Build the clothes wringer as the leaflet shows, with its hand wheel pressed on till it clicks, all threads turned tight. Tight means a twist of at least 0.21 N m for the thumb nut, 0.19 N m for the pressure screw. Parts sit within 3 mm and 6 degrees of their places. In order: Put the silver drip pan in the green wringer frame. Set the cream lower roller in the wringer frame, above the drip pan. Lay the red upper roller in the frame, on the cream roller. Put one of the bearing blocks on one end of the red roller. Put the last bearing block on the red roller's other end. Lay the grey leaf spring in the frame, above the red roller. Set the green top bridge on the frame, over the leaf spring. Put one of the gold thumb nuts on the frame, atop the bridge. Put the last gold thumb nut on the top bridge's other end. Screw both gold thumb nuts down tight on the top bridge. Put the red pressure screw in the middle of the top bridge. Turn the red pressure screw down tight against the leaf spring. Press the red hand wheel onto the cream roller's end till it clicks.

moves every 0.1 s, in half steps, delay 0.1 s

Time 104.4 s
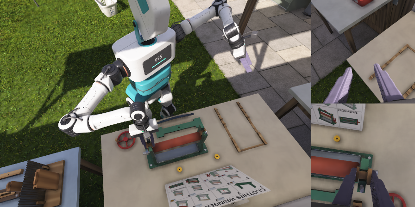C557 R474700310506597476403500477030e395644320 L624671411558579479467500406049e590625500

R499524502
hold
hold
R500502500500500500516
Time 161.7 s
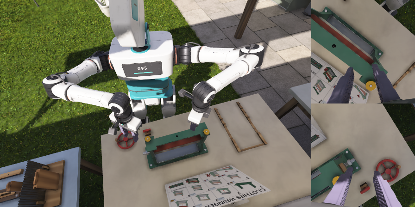C557 R448676314492599485411500547047e383612351 L527679329501600500546500589042e588615372

R396484492483502511500 L406534531500476502500e455486456
R395484490483502511500 L406536533500476502500e447484456
R393484490485502510500 L408538532500476502500
R394486492485502508503 L408538530500476502497
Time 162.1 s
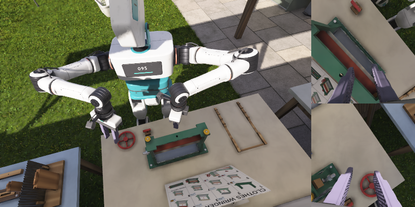C557 R428673312486596474412500547047e371612358 L509686335500600500531500595039e580612365

R396484492483502509500 L408540530500476502500
R396484492483500511500e438512558 L410546530500476500500
R396484492485500510500e443514561 L413550529500476500500
R398484491485502508500 L417554527500476502500
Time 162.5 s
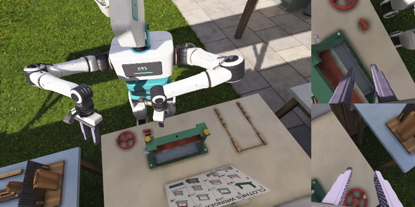C557 R402669310479590462412500548050e352616374 L487697343501600500511499599036e559611352

R398484491483502509500 L421560526498476502500
R396484492483502511500 L425568524498476502500e415516471
R396490492485502510500 L433576522500478502500
R401498491485502508500 L440582519500478502500
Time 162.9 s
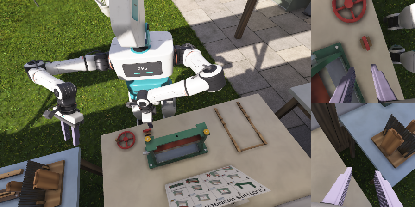C557 R382666308474584453413500549050e343621385 L472709348501600500496500600036e544614346

R432520494489500508500 L454588515500476500500
R467536497493500505500 L465590511498476500500
R491526497 L481580507498482502500
R500510500 L492560503500490502500
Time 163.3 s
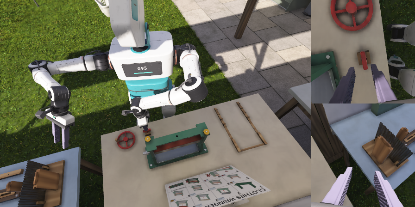C557 R370671307470579447413500549050e337630395 L463730351501600500478500597036e527626342

R502500500498500500500 L500532500
R500500500 L500510500
L500500498498500500500
hold
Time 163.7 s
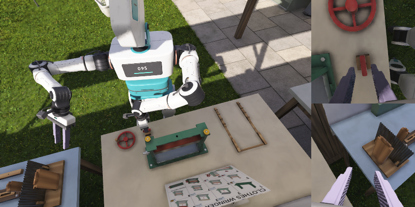C557 R370671307470579446413500549050e337630396 L463734351501600500476500597036e526628341

hold
L502520502500502500500
L503540504500504500500
L500548502e484524498
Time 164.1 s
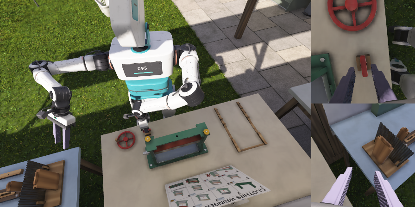C557 R370671307470579446413500549050e337630396 L463737351501600500477500597036e526629341

L500544500
L500526500
L500508500
hold
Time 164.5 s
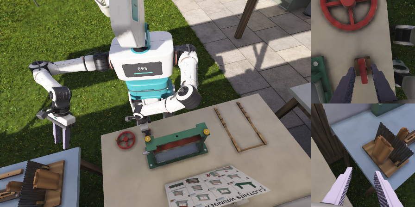C557 R370671307470579446413500549050e337630396 L463745351501600500477500597036e523634341

L500500500500500500464
hold
hold
hold
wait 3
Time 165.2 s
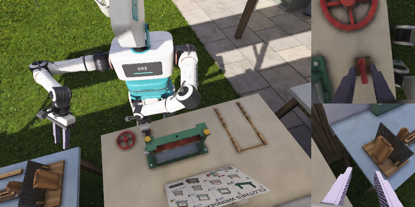C557 R370671307470579446413500549050e337630396 L463745351501600500477500597013e523634341

hold
hold
hold
L500474500
L500446500
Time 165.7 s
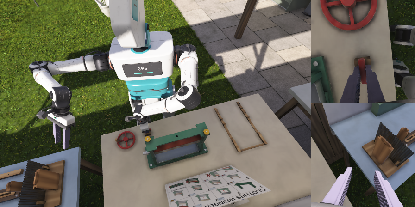C557 R370671307470579446413500549050e337630396 L463743351501600500477500597013e524633341

L500422500
L500408500
L502398500
L508394497
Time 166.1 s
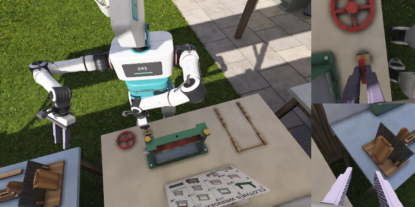C557 R370671307470579446413500549050e337630396 L463723351500600500478500597013e529621343

L519394489
L530398481
L542406471e560454523
L551414464
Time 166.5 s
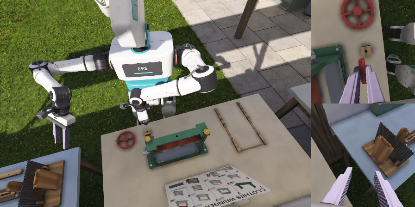C557 R370671307470579446413500549050e337630396 L469701347500600500478500597013e541611347

L562424458
L572434453500498500500
L575444448
L579450445
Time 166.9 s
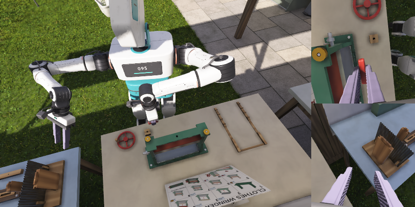C557 R370671307470579446413500549050e337630396 L482687339499600500477500597013e553607351

L583454445
L583456445e551498529
L585460445e545498528
L581468447
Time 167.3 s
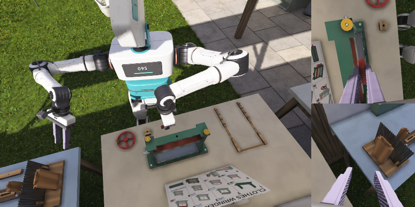C557 R370671307470579446413501549050e337630396 L500677327499600500477500597013e567607358

L559500461
L533528477
L511526490
L502510498
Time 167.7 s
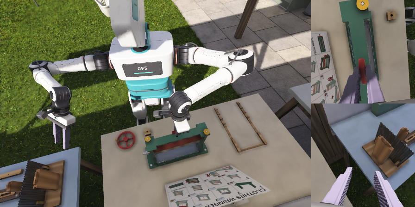C557 R370671307470579446413500549050e337630396 L511679319500600500477500597013e574610360

hold
hold
L498512500
L498524498
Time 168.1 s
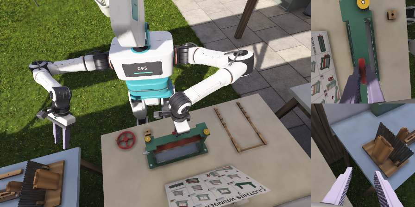C557 R370671307470579446413500549050e337630396 L511680319500600500477500597013e574611360

L498524498
L500518500
L500516500
L500516500
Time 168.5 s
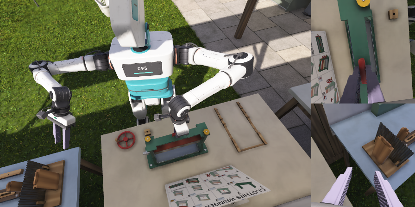C557 R370671307470579446413500549050e337630396 L511684319500600500477500597013e574613359

L500510500
hold
hold
L500502500502546500500
L500502500502592500500e501512496
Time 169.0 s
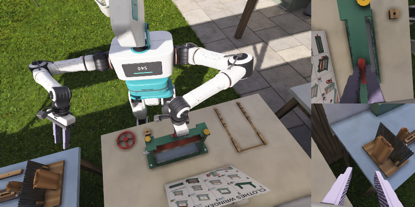C557 R370671307470579446413500549050e337630396 L511686319500600500477500597013e574613359

L500504500502608500500
L500504500502610500500
R500500500 L500504500502612500500e501512496
L500504502502612500500
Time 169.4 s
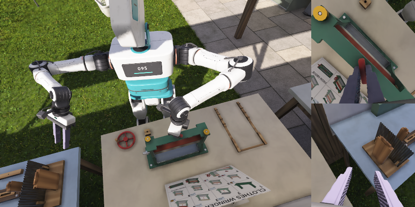C557 R370671307470579446413500549050e337630396 L511686319500600500549500587013e575617358

L500504502502612498500
L500504502502612498500
L500504502502610500500
L502502502502610500500e499510496
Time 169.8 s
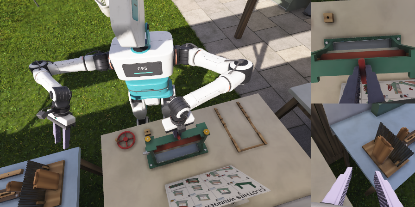C557 R370671307470579446413500549050e337630396 L511686319500600500599500512013e575621357

L502502502500612498500
L502504502500604498540
L502504502502564498540
L502504502502524498540
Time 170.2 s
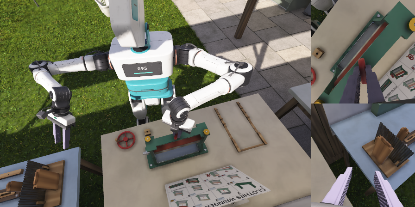C557 R370671307470579446413500549050e337630396 L510686319500600500583500444013e576623356

L502504502500504498540
L500500500500500500533
hold
hold
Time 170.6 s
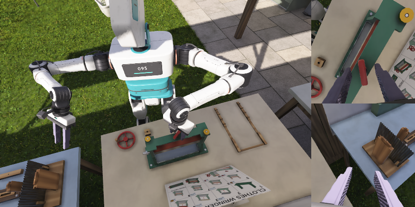C557 R370671307470579446413500549050e337630396 L511686319500600500577500436053e576623356

hold
hold
hold
L485500496
L466502491500496500500
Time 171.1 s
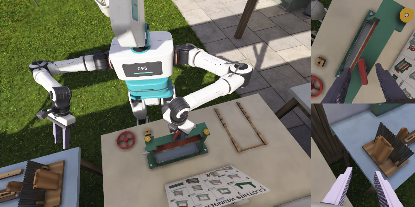C557 R370671307470579446413500549050e337630396 L510686319500600500577500436056e575623356

L454502489500486500500
L450500489500476500500e456486478
L454500503500470500500
L461500520498468500500
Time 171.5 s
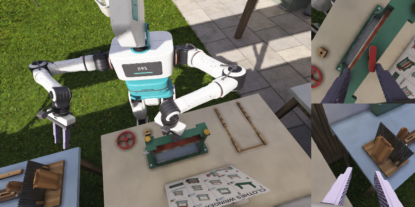C557 R370671307470579446413500549050e337630396 L501686317501600501584500446057e568622352

L477500536498470500500
L495500545500470500500
L515500542500468502500
L529500534500468502500
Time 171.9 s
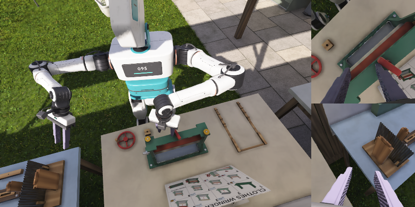C557 R370671307470579446413500549050e337630396 L498686325500600499596499470056e568620353

L541500516502468500500
L544500495502468500500
L540502474502470500500
L533502454500470498500
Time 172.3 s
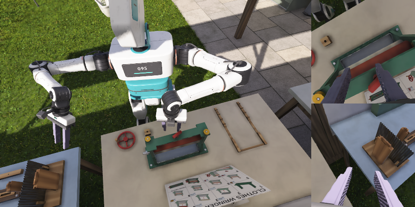C557 R370671307470579446413501549050e337630396 L505686326500600500600500491056e573620356

L518502443500468498500e487496492
L500500437500468500500e473494484
L485500442498470500500
L473502454498470500500
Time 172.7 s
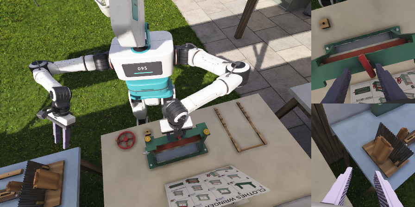C557 R370671307470579446413500549050e337630396 L508686314500600501599500515056e572620355

L462500475498470500500
L455500495498470500500
L458500517498470500500
L469500533500470500500
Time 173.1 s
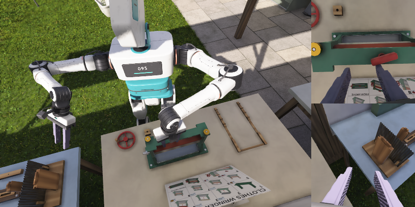C557 R370671307470579446413500549050e337630396 L499687311501600500592499540056e563619350

L484498543500470500500
L503500544500470500500
L524500535500468500500
L540500522500468502500e538492524
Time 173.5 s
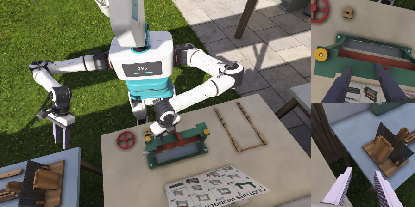C557 R370671307470579446413500549050e337630396 L499687319501600500580500560056e566617352

L551500504502468500500
L556500485502470500500
L553500466500470500500
L543502453500470500500
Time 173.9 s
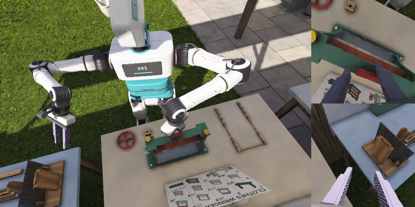C557 R370671307470579446413501549050e337630396 L510687317500600500564500577056e573617357

L524502448500468500500
L504500449500468498500
L483500458500470498500
L467500471498470500500
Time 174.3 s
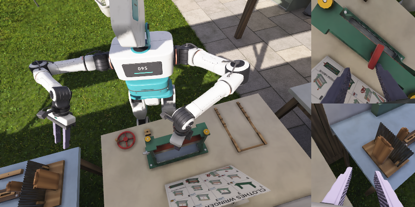C557 R370671307470579446413500549050e337630396 L512687307501600501544499590056e569618354

L458500490498470500500
L455500509498470500500
L461500524498470500500e484482498
L475500536500468500500
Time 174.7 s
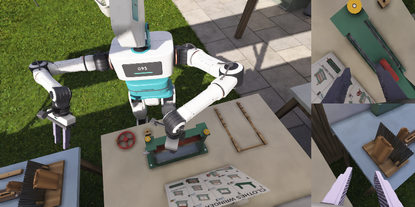C557 R370671307470579446413500549050e337630396 L503687307501600500522500598056e563616352

L500500542500468500500
L521500543500470502500
L540500536502470502500
L554500524502468500500
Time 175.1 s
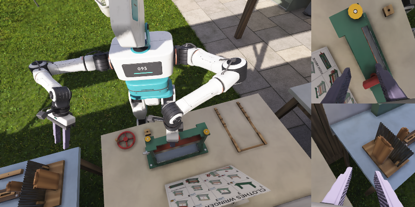C557 R370671307470579446413500549050e337630396 L506687315500600500499500600056e570614356

L564502508502468500500
L564500492500470500500
L551500476500470500500
L531500465500470498500
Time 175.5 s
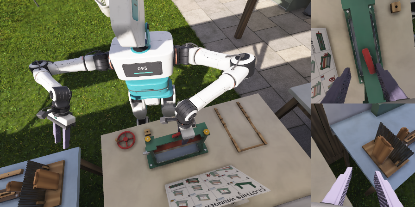C557 R370671307470579446413500549050e337630396 L519687315500600500475500597057e578615361

L510500458500470498500
L489500457500468500500e468492479
L471502466500468500500
L458500478498470500500
